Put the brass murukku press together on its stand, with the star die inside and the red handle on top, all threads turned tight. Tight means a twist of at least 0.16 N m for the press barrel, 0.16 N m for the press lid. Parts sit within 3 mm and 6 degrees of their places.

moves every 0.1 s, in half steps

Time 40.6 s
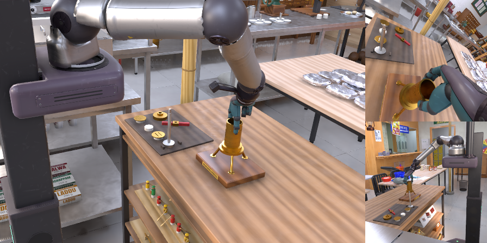C527 R550644534500600500502500600047t512516624i525577625m507577626r490543556l478542551e523539443

hold
hold
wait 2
Rt508517498i498491499m499491498
R497496499t503506500i499497500m500497500
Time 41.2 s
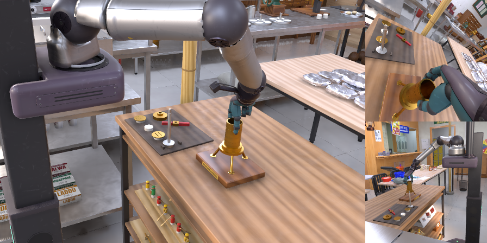C527 R550644534500600500499500600047t513516624i525577626m506577626r490543556l478542551e523540442

Rt500499500i500501500m500501500
R499492498t500497500i500503500m500503500
R497476499500500500500t500495500i500505500m500505500
R491456504500494500500t501493500i499508500m500507500r500498504l500498504
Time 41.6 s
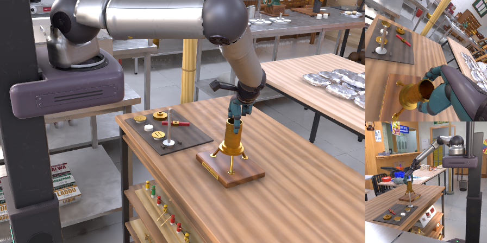C527 R550642533500600500499500600055t513511625i525581626m506582626r490543556l478542551e523539442

R466440517500480500500t501495500i499505500m500505500l500499503
R440436532500462500500t501498500r500498507l501498506
R413448550500444500500t501500500m500500499r500500504
R395466559500428500500r500500502l500500503
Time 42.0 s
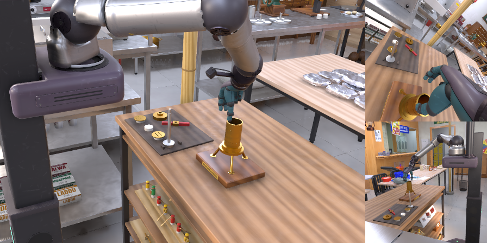C527 R541633539500600500478500598062t514508625i524585626m506585625r490541562l479539557e522534443

R387484564500418500500r500500502l500500502
R382498565500412500500l500500502
R382506565500410500500r500500502
R382510565501410502500r500500502
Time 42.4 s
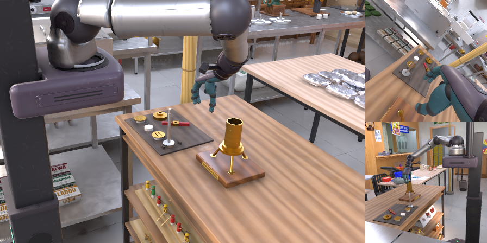C527 R524633548500600500440500580062t515508625i524585626m506585625r490541564l478540559e526539453

R384512564501412502500
R387514562501418502500r500499501
R396516556500430500500
R409516550500442500500
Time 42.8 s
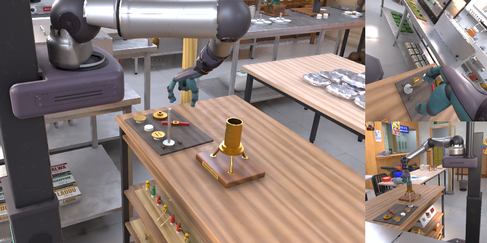C527 R504635559500600500408500540062t515508625i524585626m506585625r490540566l478540559e529545470

R427518538500458500500
R444518527500470500500
R468514516
R483508506500492500500
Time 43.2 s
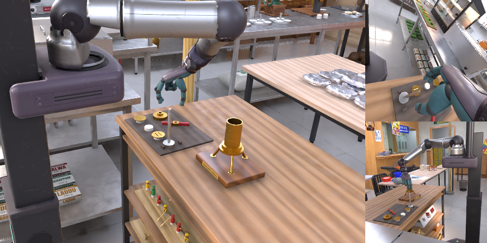C527 R496638564500600500403500524062t515508625i524585626m506585625r490540566l478540559e529548482

hold
hold
hold
R499498498
hold
R498498497
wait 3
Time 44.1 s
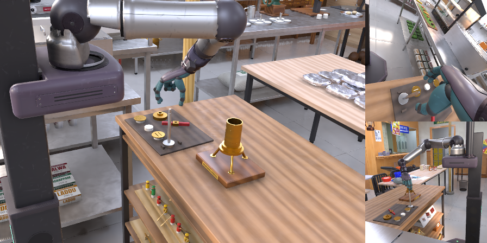C527 R495638564500600500403500523062t515508625i524585626m506585625r490540566l478540559e529548483

R499522496t500506500i500495500m500494500
R499546496t500512500i500489500m500488500
R499570496i500489500m500488500
R501580497t500511500i500488500m500488500
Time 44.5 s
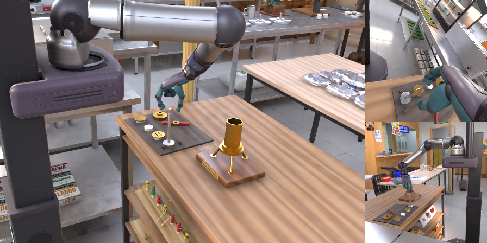C527 R495644564500600500403500523043t515518625i524576626m506575625r490540566l478540559e529552483

R499576498t500510500i500494500m500495500
R499564498t500505500i500494500m500495500
R498542497t500504500i500495500m500496500
Rt500502499i500496499m500498499
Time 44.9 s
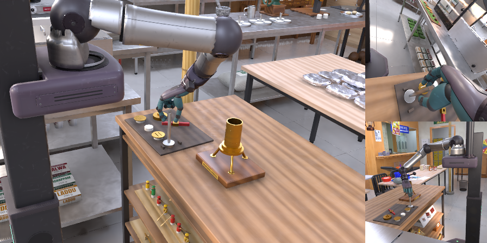C527 R495656564500600500403500523026t515526625i524567626m506567625r490540566l478540559e528559486

Rt501510497i499494498m500495498r500500498l501500499
Rt500501500i500499500m500499500r500500501l501499501
Ri500501501r500500501
Rl500500501
Rt500503500i500495500m500496500
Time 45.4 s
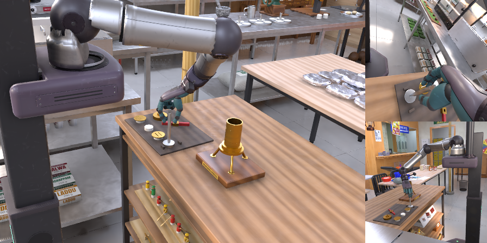C527 R495656564500600500403500523023t515528624i524566626m506565625r490540566l479539560e528559486

Rt500505500m500496500
Rt500505500i500494500m500496500
Rt500504500i500494500m500496500
Rt500504500i500495500m500496500
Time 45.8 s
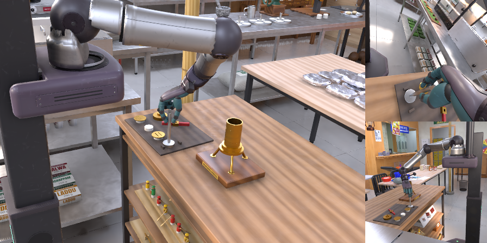C527 R495656564500600500403500523010t515534624i524558626m506560625r490540566l479539560e528559486

Rt500504500i500494499m500496500
Rt500504500i500494500m500496500
Rt500499500i500499500m500496500
Rt500503499i499499499m500499499
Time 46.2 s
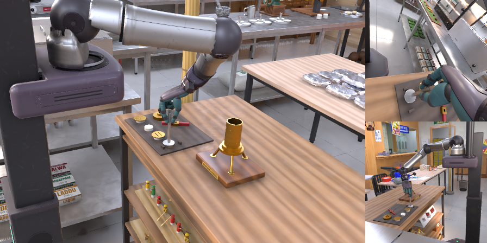C527 R495656564500600500403500523006t515535625i524554626m506556626r490540566l479539560e528559486

Rt501508497i499497498m500498498r500500498l500500498
Rt501510497r500500497
Rt501508498l501500497
Rm500497499r500500497
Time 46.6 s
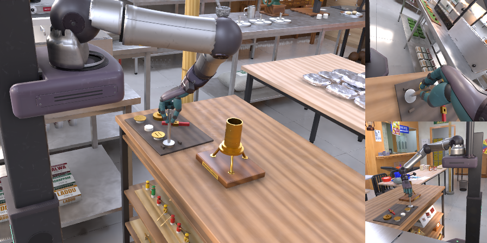C527 R496656564500600500403500523004t515537624i524554625m506557625r490540564l479539557e528559486

Rr500500497l501501498
Rr500500497l500500498
hold
Rr500500497l500500498
hold
R499496498
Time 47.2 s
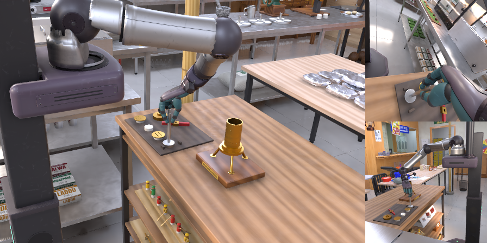C527 R495656564500600500403500523004t515537624i524554625m506557625r490540559l479540554e528559486

R499478498500498500500r500501498l500501498
R501454497500494500500
R504422495502484499500t500508498i499495498m500495498
R511396491502470499500t500509497r499501499l500501499
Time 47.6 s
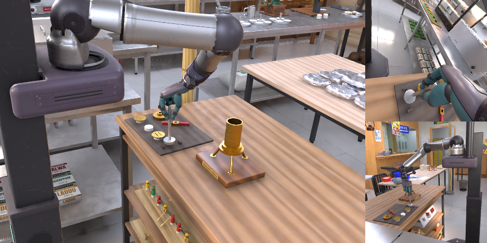C527 R496651564500600500402500520004t515537624i524554625m506557625r491541557l479541552e528556485

R522378486500456500500t500510497i498494498m500494498
R532372479500446500500t501510496m499494497r499501499
R544374472500438500500t501511496m499493497r500502499
R558382465500434500500
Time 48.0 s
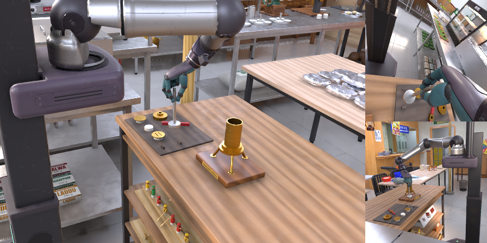C527 R500632561500600501400500493003t515538624i523554625m506557625r490542556l478542551e528545485

R571392456498430501500
R584404450498428501500
R594420443497426499500
R602434441499426498500
